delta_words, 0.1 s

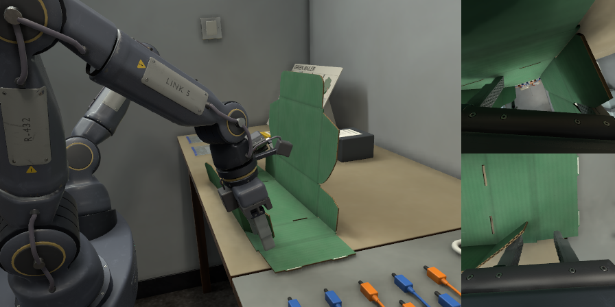R 31 337 584, 25 97 7, 26 0 -97, 50. L 63 335 919, 40 44 -80, 89 -37 24, 110. Base. Camera 1173, -2 29 96, 100 8 0

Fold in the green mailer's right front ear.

R right 19 up 10 away 39 tipaway 0 open 1 L right 1 down 8 tipaway 1 tipright 1
